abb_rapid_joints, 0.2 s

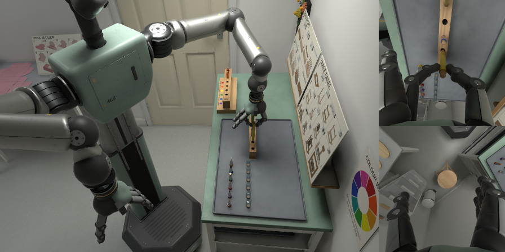R joints 138 44 -131 113 -74 29 61, 489 -273 424, 0 0 -100, 0 100 0, 126, tips 0 -75 145, 23 74 147, 0 74 147, -23 74 147. L joints 75 78 -92 111 -76 -8 -21, 403 434 182, -2 -1 -100, 79 61 -2, 8, tips 0 16 144, 23 -88 141, 0 -10 146, -23 -88 140. Torso joints 929. Base. Camera 932 -333 1114, -57 43 -70, 69 71 -12
T_ROB_R: MoveAbsJ [138.4,43.7,-130.9,112.7,-73.5,28.8,60.9], vmax, fine, tool0;
T_ROB_R: g_MoveTo 126.1;
T_ROB_R: Set_thumb [0.0,-75.3,145.1];
T_ROB_R: Set_index [23.0,73.6,146.7];
T_ROB_R: Set_middle [0.0,73.6,146.7];
T_ROB_R: Set_ring [-23.0,73.6,146.7];
T_ROB_L: MoveAbsJ [74.9,78.2,-91.5,110.7,-76.2,-7.6,-21.1], vmax, fine, tool0;
T_ROB_L: g_MoveTo 8.4;
T_ROB_L: Set_thumb [0.0,16.0,144.3];
T_ROB_L: Set_index [23.0,-87.5,140.9];
T_ROB_L: Set_middle [0.0,-10.0,146.3];
T_ROB_L: Set_ring [-23.0,-88.4,140.3];
Set_torso [929.4];
Set_base [0.0,0.0,0.0];

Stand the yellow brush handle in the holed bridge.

T_ROB_R: MoveAbsJ [138.4,43.7,-130.8,112.7,-73.5,28.8,60.9], vmax, fine, tool0;
T_ROB_L: MoveAbsJ [77.9,82.6,-88.4,117.1,-82.2,-4.8,-18.6], vmax, fine, tool0;
T_ROB_L: g_MoveTo 0.0;
T_ROB_L: Set_thumb [0.0,7.0,140.9];
T_ROB_L: Set_index [23.0,-85.7,141.6];
T_ROB_L: Set_middle [0.0,6.2,138.8];
T_ROB_L: Set_ring [-23.0,-87.2,141.1];
Set_base [0.1,-0.1,0.0];
